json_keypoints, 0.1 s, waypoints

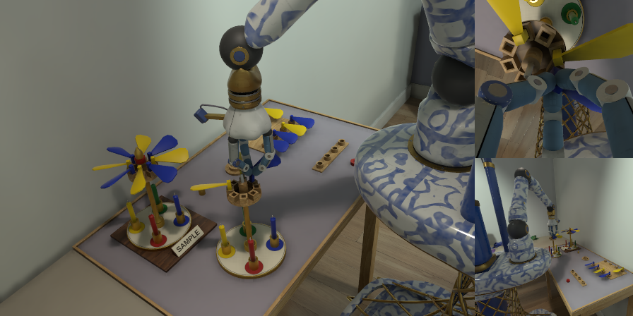R 312 331 224, 0 3 -100, 2 -100 -3, 2, tips 0 -6 146, 9 5 147, -9 4 147. Base. Camera -209 798 761, 62 -52 -59, -69 -71 -10
{"arm": {"points": [311.9, 327.5, 343.5, 311.8, 342.5, 224.0, 312.2, 320.5, 223.2], "thumb": [0.0, -6.3, 145.5], "index": [9.3, 4.5, 146.7], "middle": [-9.4, 4.2, 146.8]}, "base": [0.0, 0.0, 0.000]}

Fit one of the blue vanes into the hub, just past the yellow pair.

{"arm": {"points": [312.2, 321.0, 337.6, 311.7, 340.7, 218.8, 312.1, 320.7, 217.2], "thumb": [0.0, -2.1, 143.3], "index": [-3.5, 2.2, 140.7], "middle": [2.9, 0.4, 140.4]}, "base": [0.5, -0.1, 0.000]}
